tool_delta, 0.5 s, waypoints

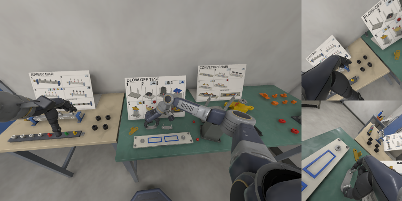R 5 584 385, 0 100 0, -98 0 -21, 36, tips 15 11 124, 15 80 125, 6 44 65, -10 40 58, -21 40 53. L -335 329 242, 0 100 0, 11 0 -99, 96, tips 15 12 123, 21 -106 124, 4 -106 125, -13 -107 122, -28 -104 102. Base. Camera 606, 0 68 74, 100 0 0

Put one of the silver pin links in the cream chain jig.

R510499460500500500485t501513499i501488498m500501497r499502498l500501498 L500500500 B500500500
